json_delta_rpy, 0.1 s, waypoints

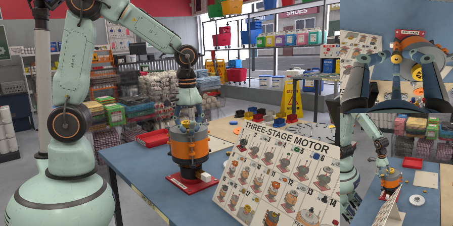R 331 -161 1044, 0 0 -100, 45 89 0, 31, tips 0 -24 146, 21 12 146, -20 12 146. Base. Camera -186 -898 1327, 50 83 -24, 85 -53 -8

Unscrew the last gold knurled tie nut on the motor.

{"arm": {"position": {"x": -0.4, "y": -0.1, "z": -1.0}, "rotation": {"roll": 0.0, "pitch": 0.0, "yaw": -29.7}, "grip": 0.23, "thumb": {"thumb_x": 0.0, "thumb_y": -0.2, "thumb_z": -0.2}, "index": {"index_x": -1.0, "index_y": -1.2, "index_z": -0.4}, "middle": {"middle_x": 0.1, "middle_y": 0.0, "middle_z": -0.2}}, "base": {"forward": -0.5, "left": -0.4, "turn_left": 0.0}}
